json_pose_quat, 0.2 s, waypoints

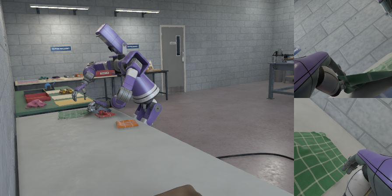R 434 -177 895, 3 0 -100, 98 21 3, 73, tips 15 3 124, 21 91 126, 4 91 125, -13 91 122. L 431 80 839, 81 0 -59, -59 5 -81, 0, tips 16 -50 121, 22 -57 126, 3 -51 123, -12 -49 122. Base. Camera 905 1916 1257, -47 -86 -18, -87 48 -5
{"right": {"position": [0.434, -0.177, 0.895], "rotation": [0.010, 0.628, 0.778, 0.009], "gripper": 0.073, "thumb": [0.015, 0.003, 0.124], "index": [0.021, 0.091, 0.126], "middle": [0.004, 0.091, 0.125], "ring": [-0.013, 0.091, 0.122]}, "left": {"position": [0.431, 0.080, 0.839], "rotation": [0.329, -0.613, 0.646, -0.314], "gripper": 0.000, "thumb": [0.016, -0.050, 0.121], "index": [0.022, -0.057, 0.126], "middle": [0.003, -0.051, 0.123], "ring": [-0.012, -0.049, 0.122]}, "base": [0.000, 0.000, 0.000]}

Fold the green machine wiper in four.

{"right": {"gripper": 0.072, "index": [0.021, 0.090, 0.126], "middle": [0.004, 0.091, 0.126]}, "left": {"position": [0.429, 0.082, 0.838], "rotation": [0.327, -0.614, 0.647, -0.313], "gripper": 0.004, "thumb": [0.015, -0.035, 0.123], "index": [0.021, -0.061, 0.124], "middle": [0.004, -0.062, 0.125], "ring": [-0.012, -0.063, 0.122]}, "base": [-0.001, 0.000, 0.000]}
